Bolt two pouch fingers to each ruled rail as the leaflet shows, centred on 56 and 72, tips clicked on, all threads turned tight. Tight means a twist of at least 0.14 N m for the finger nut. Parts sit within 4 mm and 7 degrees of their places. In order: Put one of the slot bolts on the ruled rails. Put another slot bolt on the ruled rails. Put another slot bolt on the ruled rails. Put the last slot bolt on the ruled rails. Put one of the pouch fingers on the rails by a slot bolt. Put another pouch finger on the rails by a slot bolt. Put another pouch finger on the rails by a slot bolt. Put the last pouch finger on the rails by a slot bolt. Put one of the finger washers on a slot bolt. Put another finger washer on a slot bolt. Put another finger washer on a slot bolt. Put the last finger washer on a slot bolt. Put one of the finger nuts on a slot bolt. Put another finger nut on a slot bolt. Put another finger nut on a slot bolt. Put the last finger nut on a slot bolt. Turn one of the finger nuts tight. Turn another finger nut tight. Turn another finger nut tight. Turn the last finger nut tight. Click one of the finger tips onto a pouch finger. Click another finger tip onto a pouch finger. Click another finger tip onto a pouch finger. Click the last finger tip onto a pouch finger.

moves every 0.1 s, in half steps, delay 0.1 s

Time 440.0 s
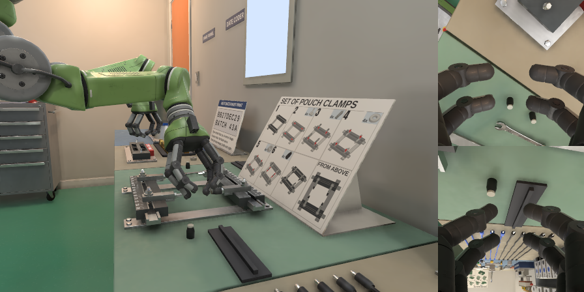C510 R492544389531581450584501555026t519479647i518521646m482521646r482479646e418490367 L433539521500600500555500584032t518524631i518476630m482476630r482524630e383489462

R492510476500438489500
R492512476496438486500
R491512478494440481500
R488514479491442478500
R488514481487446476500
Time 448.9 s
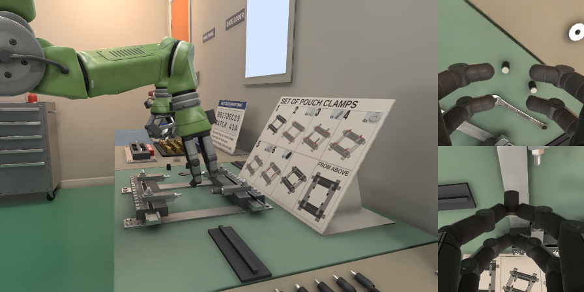C510 R494542406518598497476507597008t519489646i518513646m482507646r482495646e428488349 L453539511500600500555500583032t518524631i518476630m482476630r482524630e403488453

R498520523484494571500
R497520522486494565500
R493522519488496557500
R495524515491498550500
R495528513493500544500
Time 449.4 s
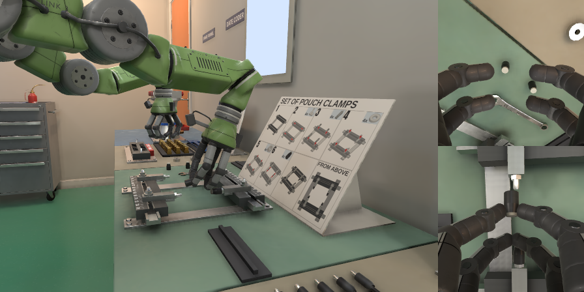C510 R492548412460590483467503594008t519489646i518513646m482507646r482495646e457474372 L453539511500600500555500583032t518524631i518476630m482476630r482524630e403488453

R497532509496500528500
R499538504498500512500
R497532497
hold
hold
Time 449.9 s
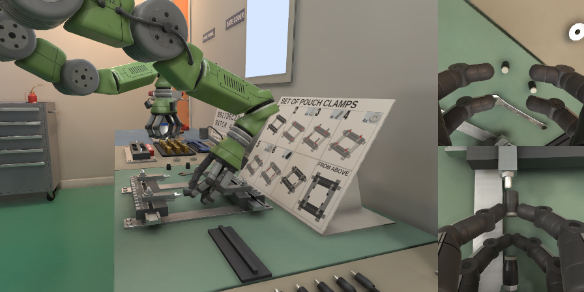C510 R491557414444580480467501594008t519489646i518513646m482507646r482495646e472472383 L453539511500600500555500583032t518524631i518476630m482476630r482524630e403488453

hold
hold
hold
hold
hold
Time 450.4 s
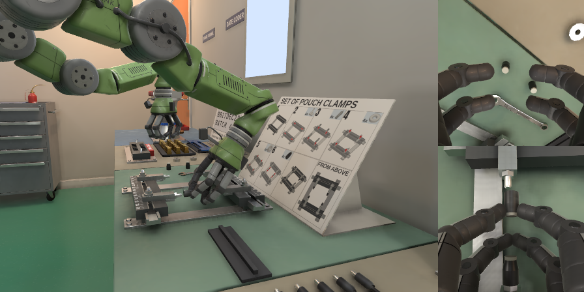C510 R491557414445581480467501594008t519489646i518513646m482507646r482495646e471472382 L453539511500600500555500583032t518524631i518476630m482476630r482524630e403488453

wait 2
R496500492501500503500t500510496i500485494m500485493r500514493
R493502489501500504500t500514493i500480491m500480489r500520489
Rt500515493i500479490m500479489r500521488e501506498
Ri500478490
Rm500479489 L499498497
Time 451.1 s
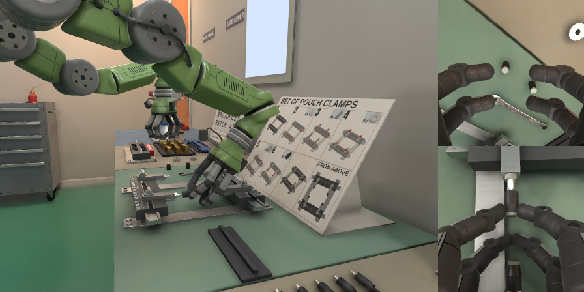C510 R490557413443580480467500594007t519490646i518513646m482506646r482496646e471473382 L453539511500600500555500583032t518524631i518476630m482476630r482524630e403488453

hold
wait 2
R497498497
R496498494e497508497
R492498493e491512495
R489498494e489514494
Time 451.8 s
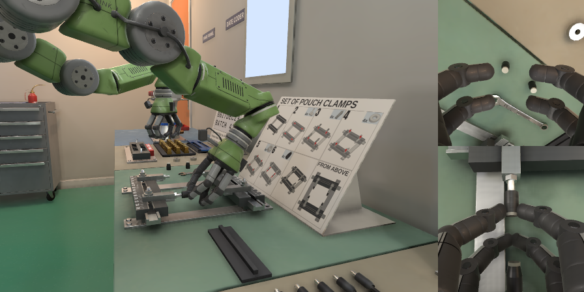C510 R490557412443580480467500594007t519489646i518513646m482506646r482496646e471474381 L453539511500600500555500583032t518524631i518476630m482476630r482524630e403488453

R487498493e487514493
R487500493e489514494
R489500494e494508498
Re498504499
hold
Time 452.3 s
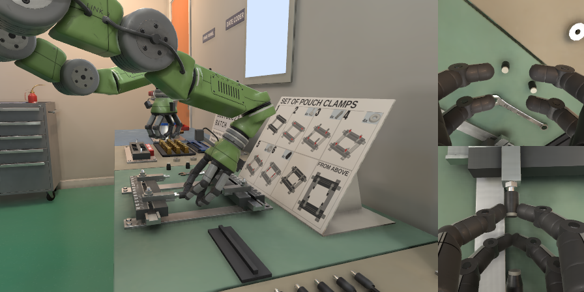C510 R488557412443580480467500594007t519489646i518513646m482506646r482496646e468477379 L453539511500600500555500583032t518524631i518476630m482476630r482524630e403488453

hold
Rt500525485i500465478m500465476r500535475
Rt500537473i500451458m500452455r500548454
Rt500539469i500448452m500450449r500550447
hold
R489500494
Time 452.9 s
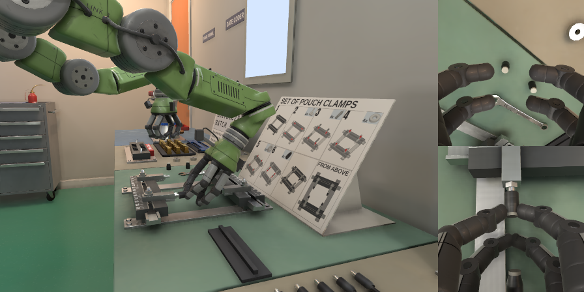C510 R488557412443580480467500594005t518491645i518512645m482505645r482496645e468477379 L453539511500600500555500583032t518524631i518476630m482476630r482524630e403488453

R484502492t500537471i500448452e491512495
R480506491e486516493
R478506490e486518493
R476506490e486516493
R476506490
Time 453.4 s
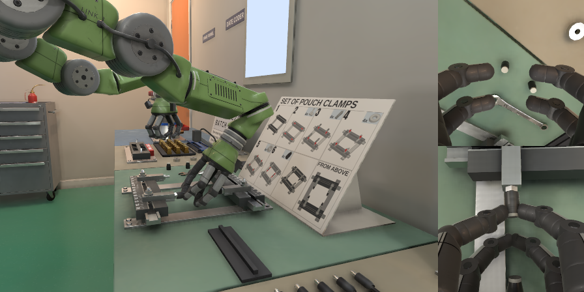C510 R487557411443580480467500594005t518492644i518513645m482505645r482496645e465479378 L453539511500600500555500583032t518524631i518476630m482476630r482524630e403488453

hold
R478508490
hold
hold
R486504493t501534476i500451461m500454458r500546456
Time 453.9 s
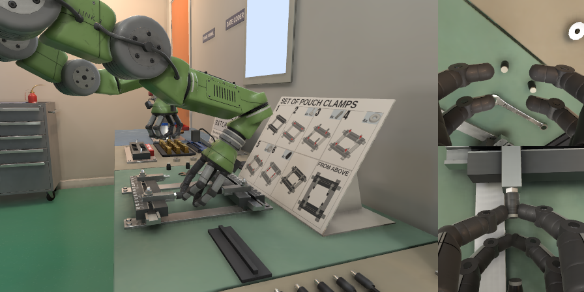C510 R486557411443580481467500595005t518492644i518513645m482505645r482496645e464480377 L453539511500600500555500583032t518524631i518476630m482476630r482524630e403488453

R493502495t501529481i500456469m500459466r500541465
R499500497t501524486i500463477m500465475r500535474
R503498499t500521489i500467482m500469480r500531479
R504498499t500519490i500470484m500472482r500529481
R503498499t500518491i500473485m500474484r500527483
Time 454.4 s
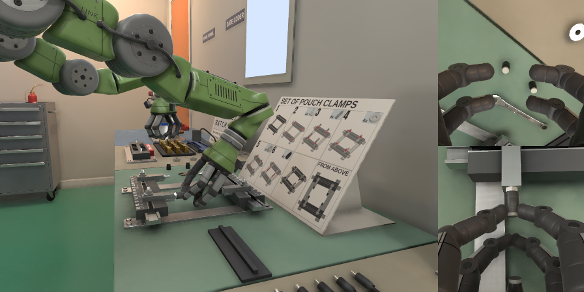C510 R487557411443580480467500594006t518491645i518513646m482505645r482496646e466479378 L453539511500600500555500583032t518524631i518476630m482476630r482524630e403488453

Rt500517492i500474487m500475486r500525485
Rt500516492i500475487m500476486r500524485
Ri500476488m500477486r500523486 Lr500500501
Rm500477487 Lt500505506i500494506m500494506r500506506
Lt500518513i500479515m500479515r500521515
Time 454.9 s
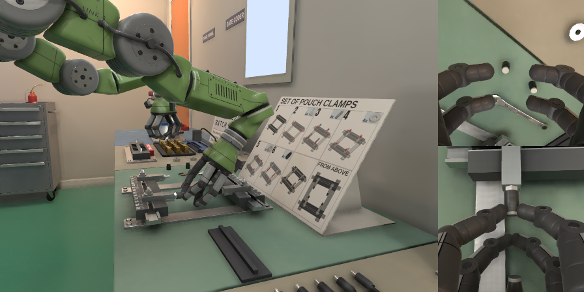C510 R487557411443580480467500594007t519490645i518513646m482506646r482496646e467479378 L453539511500600500555500583032t518524631i518476630m482476630r482524630e403488453

Lt500537516i500461516m500462516r500538516
Lt500538510i500458509m500459509r500541509
Lt500529503i500471502m500471502r500529502
Rm500478487 Lt500515499
Rm500479487r500522486
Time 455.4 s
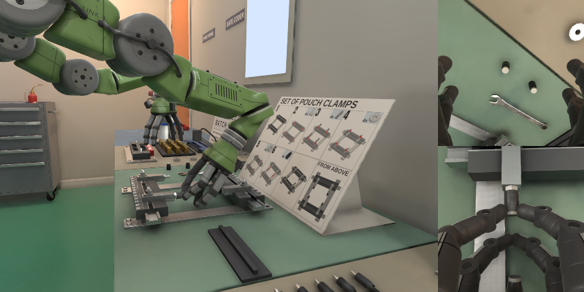C510 R487557411443580480467500594007t519490645i518513646m482506646r482496646e467479378 L453539511500600500555500583126t518570648i518428647m482428647r482572647e403488453

hold
R499498497r500521486
Rm500480487r500520487
hold
Rm500481488r500519487
R499498497m500482489
Rr500518488
Rm500483489r500517489
Rm500484489
Rt500516492i500478489m500485490r500515489
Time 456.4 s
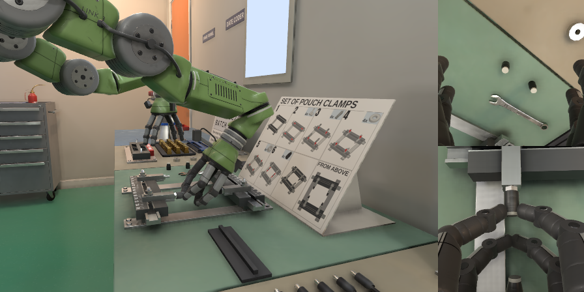C510 R487557411443580480467500594007t518490645i518513646m482506643r482495643e466479378 L453539511500600500555500583126t518574647i518426647m482426647r482574647e403488453

Rt500508497i500489496m500497497r500503496
Rt500499500i500499500m500508501r500492501
Ri500501500r500491502
Rt500499500i500501500m500508502r500492502
Rt500498500i500502500m500504501
Rt500497499i500503499
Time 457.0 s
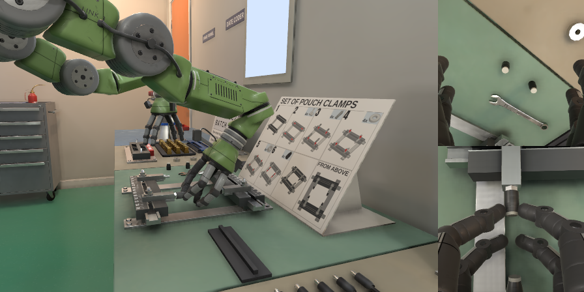C510 R487557411443580480467500594011t519488646i518515647m482513643r482488644e466479378 L453539511500600500555500583126t518574647i518426647m482426647r482574647e403488453

Rt500492500i500508500m500507502r500492502
Ri500506500m500508502r500491502
Rt500495501i500503501m500507502
Rt500498501
Rr500499501
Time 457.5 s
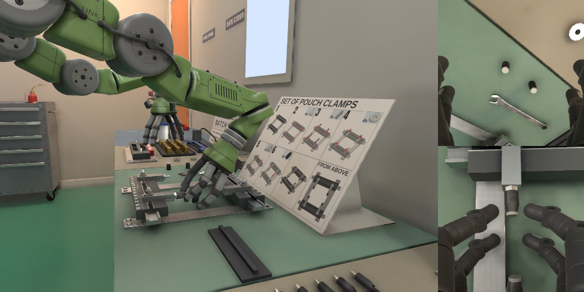C510 R487557411443580480467500594025t519480646i518521647m482521646r482479646e466479378 L453539511500600500555500583126t518574647i518426647m482426647r482574647e403488453

Rt500499500
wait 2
R501484498
R503460499m500500501
R514448473502500494500m500499501r500501500
R524452430504498489500m500499500
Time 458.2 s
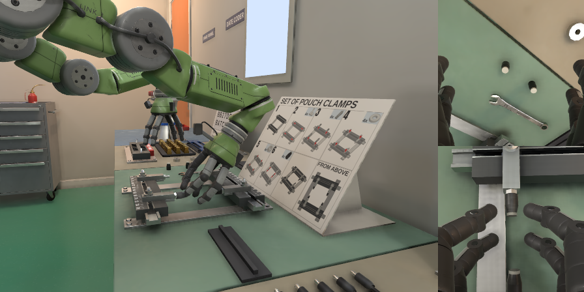C510 R488552411444580480467500594027t519479647i518521647m482523647r482477647e466477378 L453539511500600500555500583126t518574647i518426647m482426647r482574647e403488453

R533462393506498483500
R537472377509498480500
R538478373510498478500e457508423 Le502502501
R539482372508496477500
R540482372508496477500
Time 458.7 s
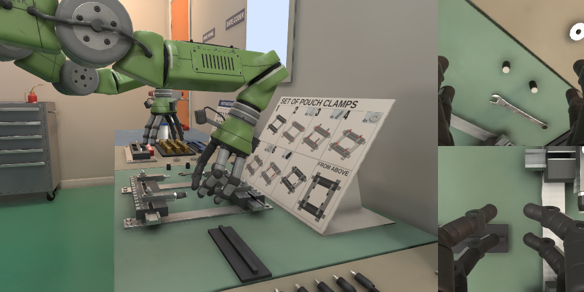C510 R498544384459590487466498594027t519478647i518521647m482522646r482478647e456477360 L453539511500600500555500583126t518574647i518426647m482426647r482574647e403488453

R540482374508496477500
R540480374506496477500e468510451 Le502502501
R539482372506496477500
R539482372506496477500
R539482372509496475500
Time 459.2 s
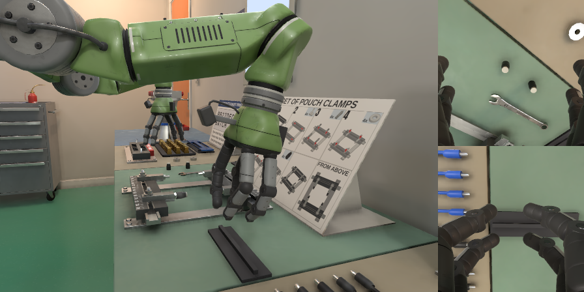C510 R509539352479597493463498593027t519478647i518521647m482522646r482478647e446480346 L453539511500600500555500583126t518574647i518426647m482426647r482574647e403488453

R537484375506496477500
R536484379506496477500
R529486400505496480500
R520488424503496484500
R512494453
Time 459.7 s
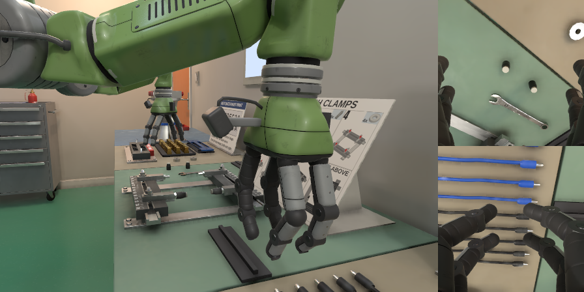C510 R518535323497600500459499591027t519478647i518521647m482522646r482478647e445485337 L453539511500600500555500583126t518574647i518426647m482426647r482574647e403489453

R503496480499500496500
R499498496
hold
hold
hold
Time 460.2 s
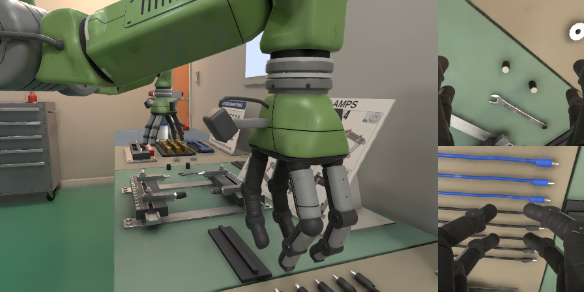C510 R520535319500600500459500591027t519478647i518521647m482522646r482478647e446486335 L453539511500600500555500583126t518574647i518426647m482426647r482574647e403489453

hold
R497500501
hold
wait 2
B500505500
B500516500
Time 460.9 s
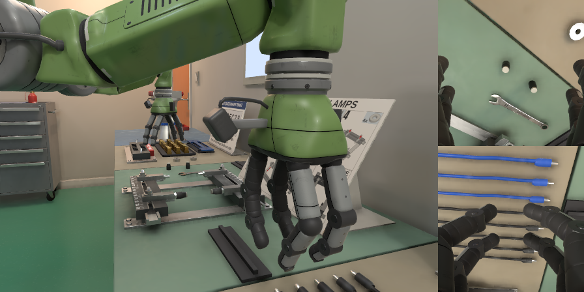C510 R520535319500600500459500591027t519478647i518521647m482522646r482478647e445486335 L453539511500600500555500583126t518574647i518426647m482426647r482574647e403489453

B500531500
B500544501
B500551501
B501550501
B501543501
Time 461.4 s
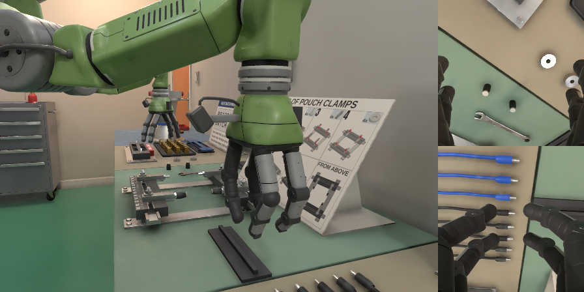C510 R513535338500600500459500591027t519478647i518521647m482522646r482478647e440486352 L446539530500600500555500584126t518574647i518426647m482426647r482574647e398489469

B500531501
B500515500
hold
hold
hold
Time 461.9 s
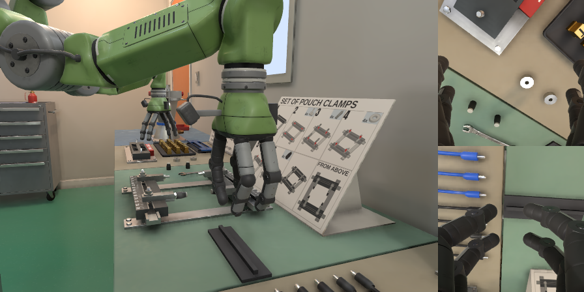C510 R510535348500600500459500591027t519478647i518521647m482522646r482478647e436486364 L443539540500600500555500584126t518574647i518426647m482426647r482574647e393489482

hold
hold
hold
hold
hold
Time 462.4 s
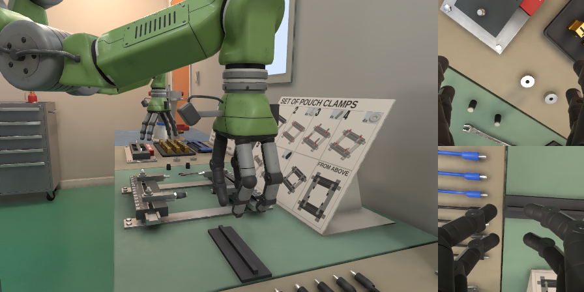C510 R510535349500600500459500591027t519478647i518521647m482522646r482478647e436486364 L443539540500600500555500584126t518574647i518426647m482426647r482574647e394489482

hold
hold
L509506475488518498500t500496500i500504500m500505500r500495500
L517516451475538498500t500490500i500510500m500510500r500490500
L525522430466554494500t500489499i500511499m500511499r500489499
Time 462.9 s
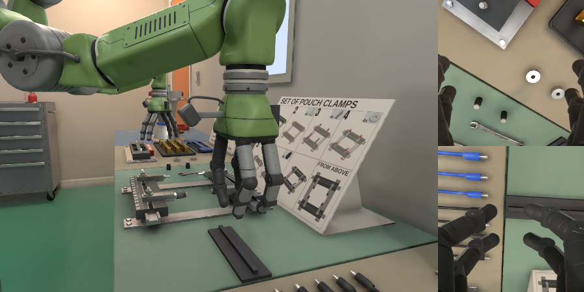C510 R510535348500600500459500591027t519478647i518521647m482522646r482478647e436486364 L444540536501600495562504579126t518571647i518429647m482429647r482571647e394488482

L531522420462562489500t500491499i500510499m500510499r500490499
L532522416460566482500t500493499i500510499m500510499r500490499
L532524416459564477500t500494500i500512500m500512500r500488500
L531524420458560475500t500494500i500512500m500512500r500488500
L528522427461552473500t500494500i500513500m500513500r500487500
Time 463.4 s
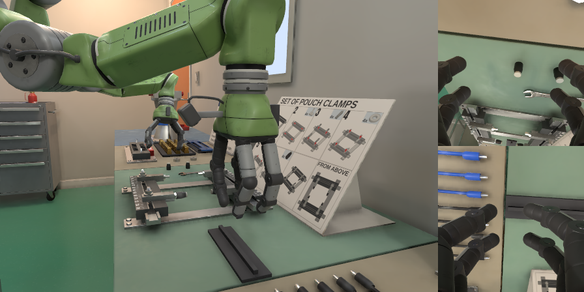C510 R510535348500600500459500591027t519478647i518521647m482522646r482478647e436486364 L453546515501592461595512530094t518557646i518447646m482447646r482553646e398486484

L523518442468538476500t500493500i500512500m500512500r500488500
L515514459477526481500t500492500i500512500m500512500r500488500
L505506479487512489500t500491500i500512500m500512500r500488500
L501502492t500491500i500512500m500512500r500488500
Lt500491500i500512500m500512500r500488500
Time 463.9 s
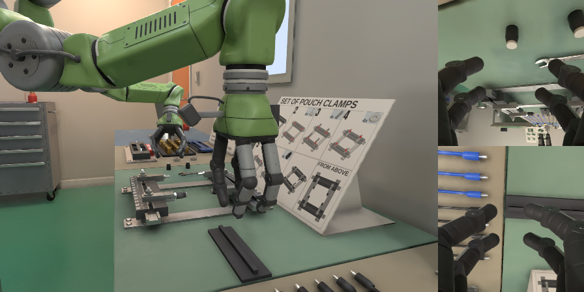C510 R510535348500600500459500591027t519478647i518521647m482522646r482478647e436486364 L457550503501581441600500502064t518545646i518465647m482465647r482535647e402486486

Lt500489500i500512500m500512500r500488500
L497498501t500488500i500505500m500505500r500495500
Lt500488500i500505500m500505500r500495500
Lt500488500i500502500m500502500
Lt500491498i500517495m500517495r500483495
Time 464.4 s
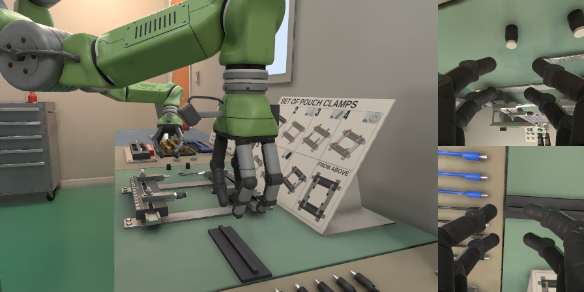C510 R510535348500600500459500591027t519478647i518521647m482522646r482478647e436486364 L457550503501581441600500503034t518528646i518477647m482477647r482523647e402486486

Lt500499500i500501500m500501500r500499500
Lt500498500i500502500m500502500r500498500
Lt500500501i500493502m500493502r500507502
L497498501
hold
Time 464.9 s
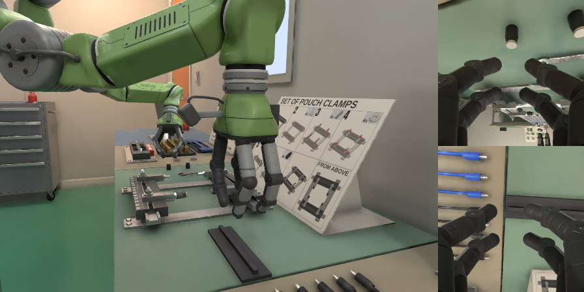C510 R510535348500600500459500591027t519478647i518521647m482522646r482478647e436486364 L457550503502581441600500503024t518522646i518482646m482482646r482518646e402486486

hold
hold
L498516499
L498532499
L498536499
L498530499
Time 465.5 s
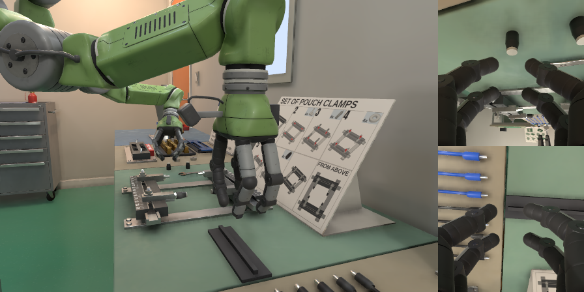C510 R510535348500600500459500591027t519478647i518521647m482522646r482478647e436486364 L457552503501581441600500503027t518522646i518479646m482479646r482521646e402487487

L498516499
hold
L498500499
hold
hold
hold
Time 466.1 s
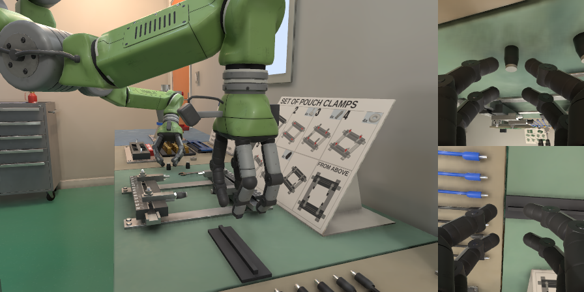C510 R510535348500600500459500591027t519478647i518521647m482522646r482478647e436486364 L457557503502581441600500503027t518522646i518479646m482479646r482521646e402489487

Lt500496500i500504500m500504500r500496500
hold
Lt500496500i500504500m500504500r500496500
Lt500496500i500504500m500504500r500496500
Lt500496500i500504500m500504500r500496500
L498498499500502500500t500496500i500504500m500504500r500496500
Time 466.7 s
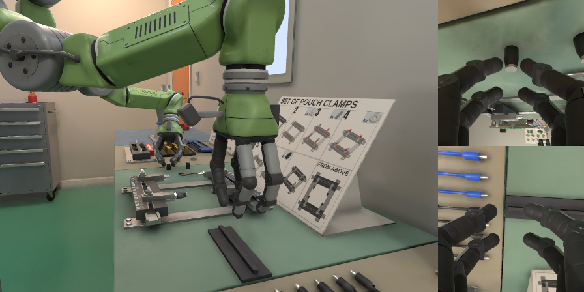C510 R510535348500600500459500591027t519478647i518521647m482522646r482478647e436486364 L457557503502581441600500503016t518516646i518484646m482484646r482516646e402489487

Lt500496500i500504500m500504500r500496500
Lt500496500i500505500m500504500r500496500
Lt500501500i500500499m500505500r500496500
Lt500501500i500500499m500505500r500495500
Lm500505500r500495500
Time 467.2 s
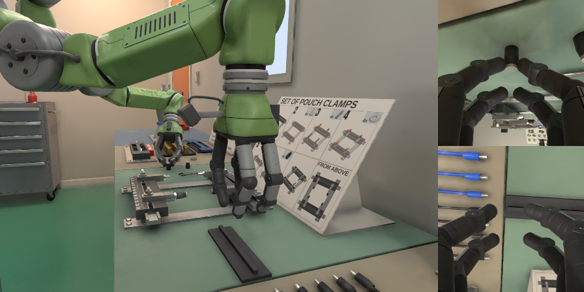C510 R510535348500600500459500591027t519478647i518521647m482522646r482478647e436486364 L457557503501581441600500502010t518513647i518487647m482489646r482511646e403489487

Lm500505500r500495500
Lt500498499i500502499m500502499r500498499
Lt500494498i500508498m500507497r500493497
Lt500490497i500512496m500512494r500489494
Lt500490496i500513495m500513494r500488494
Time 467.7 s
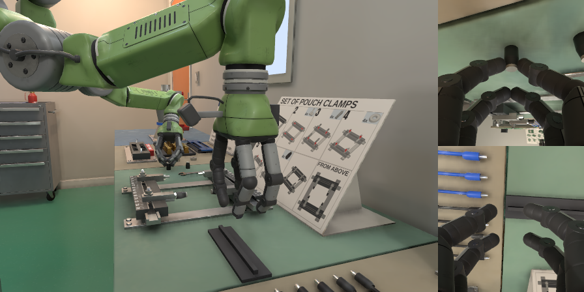C510 R510535348500600500459500591027t519478647i518521647m482522646r482478647e436486364 L457557503501581441600500502010t518513646i518487646m482494646r482507646e403489487

Li500513495r500488494
hold
hold
Lt500492497
hold
hold
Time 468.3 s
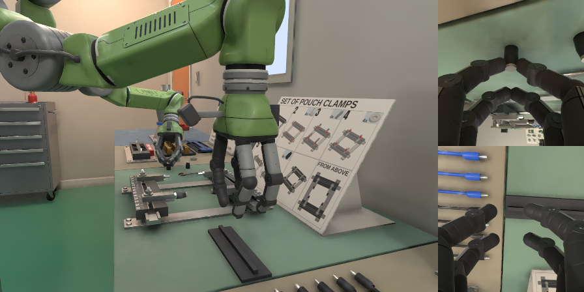C510 R510535348500600500459500591027t519478647i518521647m482522646r482478647e436486364 L457557503501581441600500502008t518511646i518488646m482495646r482506646e403489487

L499486497
L500462494501502498500
L509452474503518499500
L523464440507540498500
L533480414507554498500
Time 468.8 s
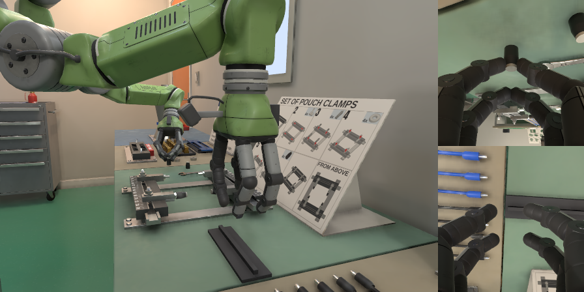C510 R510535348500600500459500591027t519478647i518521647m482522646r482478647e436486364 L458551501499581442600499497008t518512646i518488646m482495646r482506646e402487486

L537488407504560499500
L536488409506560496500
L533488408510556484500
L527492412517550470500
L517494421524542456500
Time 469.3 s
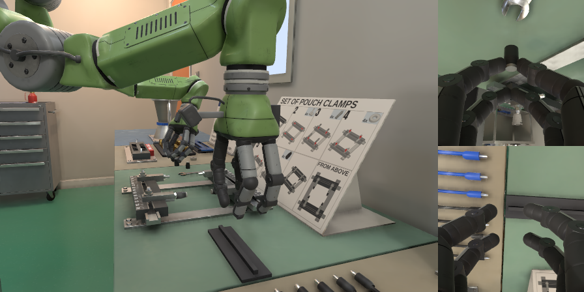C510 R510535348500600500459500591027t519478647i518521647m482522646r482478647e436486364 L466548480476585453588499452008t518512646i518488646m482495646r482506646e411482477

L511496432529536447500
L507500443531532441500
L505504455533528442500
L506508464536524441500
L507508468538522439500e388522492
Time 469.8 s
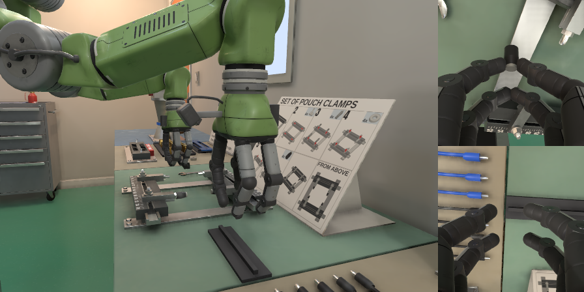C510 R510535348500600500459500591027t519478647i518521647m482522646r482478647e436486364 L471548462509599486558483420008t518512646i518488646m482495646r482506646e389491464

L507508468538520439500
L506510470540516440500
L508510471542512441500
L509516474541508444500
L511526474536504451500
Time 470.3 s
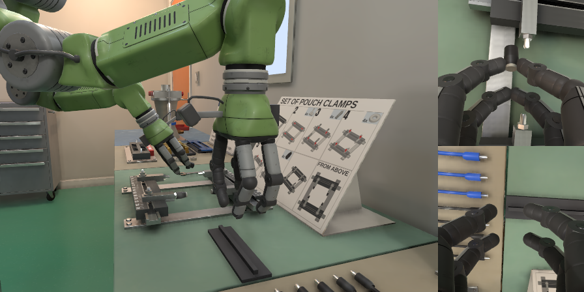C510 R510535348500600500459500591027t519478647i518521647m482522646r482478647e436486364 L475550454557581515536491407008t518512646i518488646m482495646r482506646e365496467

L509536480526502463500
L504540489
L499534497503500492500
hold
L497504503500500500500
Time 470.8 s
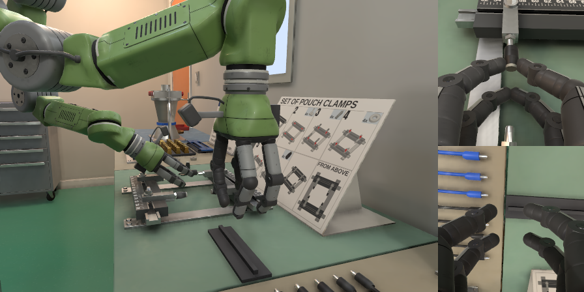C510 R510535348500600500459500591027t519478647i518521647m482522646r482478647e436486364 L478557450577559527533500406008t518512646i518488646m482495646r482506646e365501470

hold
hold
hold
hold
L502500501t500487495i500520491m500518491r500482491
L504500501t500485494i500522489m500521489r500479489
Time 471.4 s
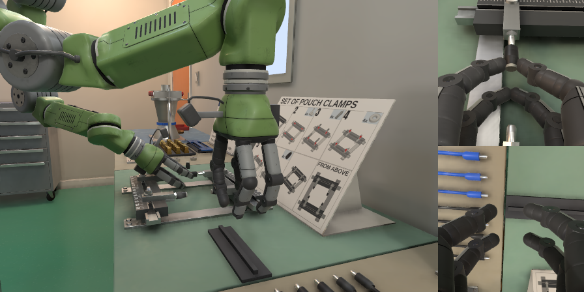C510 R510535348500600500459500591027t519478647i518521647m482522646r482478647e436486364 L478558451577559527533500405008t518512646i518488646m482495646r482506646e365501470

Lt500485493i500523488m500521488r500479488
Lm500521488r500479488
hold
hold
L502498501
L508498503
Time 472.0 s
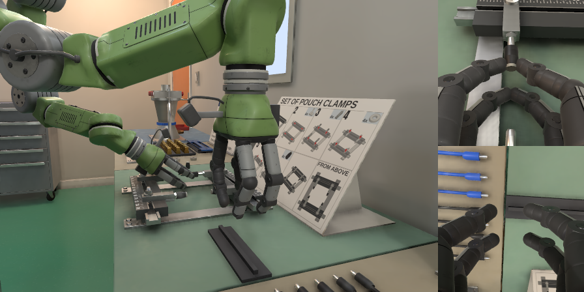C510 R510535348500600500459500591027t519478647i518521647m482522646r482478647e436486364 L478558451576559527533500406007t518511646i518489646m482495646r482505646e365501470

L511498504
L509498505
L505498504
hold
hold
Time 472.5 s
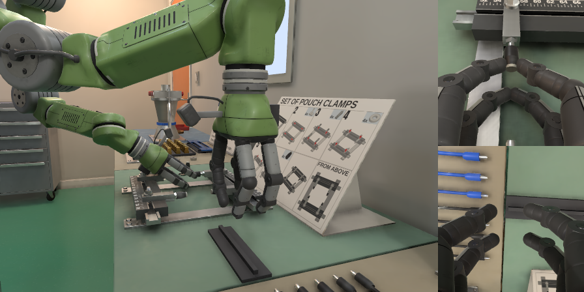C510 R510535348500600500459500591027t519478647i518521647m482522646r482478647e436486364 L480558451576559527533500405007t518511646i518489646m482495646r482505646e366502469

hold
Lt500474485i500536477m500534475r500465476
Lt501462472i500549457m500547454r500452455
Lt501460468i500552450m500550448r500450448
L504498501
L508498503t500461470r500451449
L513498505t500462471
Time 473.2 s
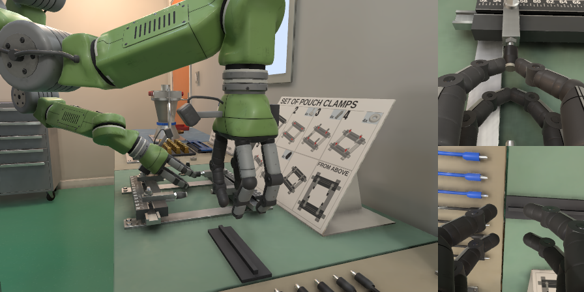C510 R510535348500600500459500591027t519478647i518521647m482522646r482478647e436486364 L480558451577559527533500405005t519509645i518489645m482496645r482504645e366502469

L515498505i500553450
L517498506
L521496505
L525496507
Lt500462470i500552451
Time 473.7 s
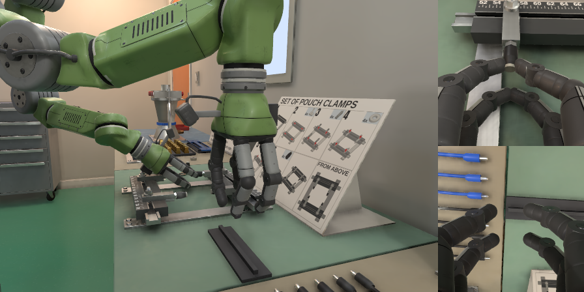C510 R510535348500600500459500591027t519478647i518521647m482522646r482478647e436486364 L482558452577558527533501405005t518509645i518488645m482496645r482504645e367502468

hold
hold
L509496503t501463472i500551455m500548452r500452452
L502496501t501468478i500546464m500544462r500457462
L498498499t500472483i500541472m500538470r500462470
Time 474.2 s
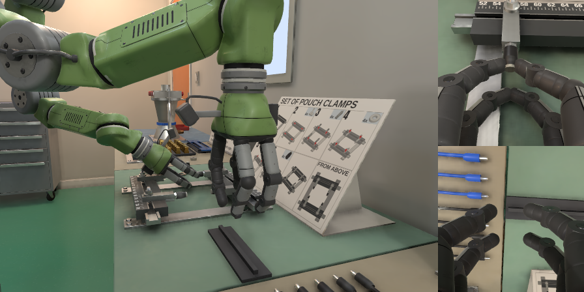C510 R510535348500600500459500591027t519478647i518521647m482522646r482478647e436486364 L482558452576559527533500406005t518509645i518488645m482496645r482504645e368502468

L492498499t500477488i500535480m500533478r500468478
Lt500479489i500531482m500530481r500471481
L494498500t500481490i500529484m500527483r500473483
Lt500482491i500527486m500526485r500475485
Li500526487m500525486r500476486
